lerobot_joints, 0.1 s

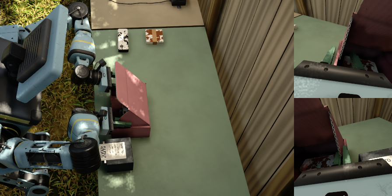R joints 146 21 -125 130 -159 91 125, 555 -93 111, 96 -1 -29, 0 -100 1, 2. L joints 128 35 -104 132 -164 93 103, 560 118 117, 94 0 -35, 1 -100 1, 47. Torso joints 303. Base. Camera 439 -970 1541, 12 57 -81, 99 -12 6
{"right_j1.pos": 146.1, "right_j2.pos": 21.0, "right_j3.pos": -125.3, "right_j4.pos": 130.2, "right_j5.pos": -158.8, "right_j6.pos": 91.0, "right_j7.pos": 125.0, "right_grip.pos": 2, "left_j1.pos": 127.5, "left_j2.pos": 35.2, "left_j3.pos": -103.7, "left_j4.pos": 131.7, "left_j5.pos": -164.2, "left_j6.pos": 92.6, "left_j7.pos": 102.7, "left_grip.pos": 42, "t1.pos": 302.5, "forward.pos": 0.0, "left.pos": 0.0, "turn_left.pos": 0.0}

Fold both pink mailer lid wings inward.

{"right_j1.pos": 146.0, "right_j2.pos": 21.3, "right_j3.pos": -125.3, "right_j4.pos": 130.4, "right_j5.pos": -159.0, "right_j6.pos": 90.7, "right_j7.pos": 125.1, "right_grip.pos": 3, "left_j1.pos": 127.4, "left_j2.pos": 35.0, "left_j3.pos": -103.8, "left_j4.pos": 131.6, "left_j5.pos": -164.6, "left_j6.pos": 92.9, "left_j7.pos": 102.8, "left_grip.pos": 56, "t1.pos": 302.5, "forward.pos": 0.0, "left.pos": 0.0, "turn_left.pos": 0.0}
